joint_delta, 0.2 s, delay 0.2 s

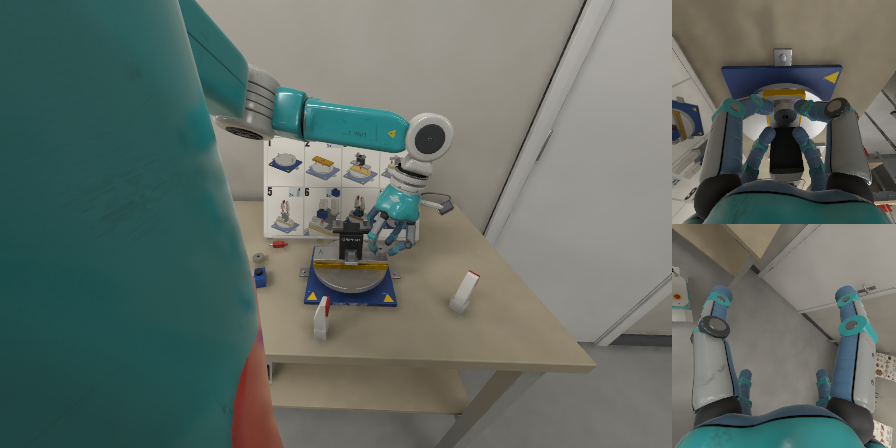R joints 1 63 43 135 -78 90 -101, 329 -370 432, 57 50 -66, 73 -67 13, 126, tips 0 -73 123, 72 0 123, 0 72 123, -72 0 123. L joints 37 54 -49 97 -112 97 -34, 386 342 85, -21 8 -97, 21 -97 -12, 34, tips 0 24 121, 24 0 121, 0 -23 121, -24 0 121. Torso joints 605. Base. Head 60 33. Camera 121 77 370, 42 72 -54, 86 -51 0

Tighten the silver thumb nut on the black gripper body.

Rr500500500 L485512499539470482528506t500503502i503500502m500497502r497500502 B500500500 E499500
